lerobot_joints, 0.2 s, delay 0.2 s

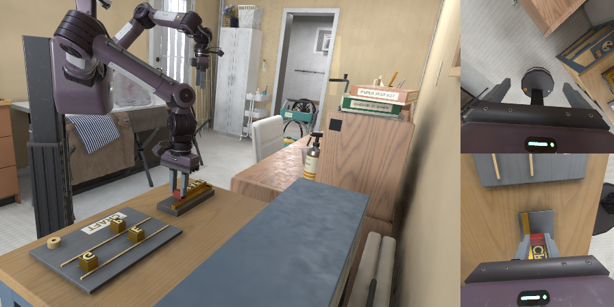R joints -17 112 -10 103 -59 14 62, 376 -500 58, -1 0 -100, -73 69 0, 29. L joints 142 6 -126 80 -74 55 155, 509 47 330, 0 0 -100, 0 -100 0, 110. Torso joints 720. Base. Camera 289 -1376 456, 25 92 -29, 97 -24 9
{"right_j1.pos": -16.5, "right_j2.pos": 111.9, "right_j3.pos": -9.8, "right_j4.pos": 103.2, "right_j5.pos": -58.9, "right_j6.pos": 14.3, "right_j7.pos": 62.1, "right_grip.pos": 26, "left_j1.pos": 141.9, "left_j2.pos": 5.7, "left_j3.pos": -125.9, "left_j4.pos": 79.6, "left_j5.pos": -74.4, "left_j6.pos": 55.4, "left_j7.pos": 154.6, "left_grip.pos": 100, "t1.pos": 720.4, "forward.pos": 0.0, "left.pos": 0.0, "turn_left.pos": 0.0}

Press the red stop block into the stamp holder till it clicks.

{"right_j1.pos": -16.9, "right_j2.pos": 111.5, "right_j3.pos": -9.9, "right_j4.pos": 103.4, "right_j5.pos": -58.5, "right_j6.pos": 13.9, "right_j7.pos": 62.2, "right_grip.pos": 17, "left_j1.pos": 141.9, "left_j2.pos": 5.8, "left_j3.pos": -125.9, "left_j4.pos": 79.6, "left_j5.pos": -74.4, "left_j6.pos": 55.4, "left_j7.pos": 154.6, "left_grip.pos": 100, "t1.pos": 720.3, "forward.pos": 0.1, "left.pos": 0.0, "turn_left.pos": 0.0}
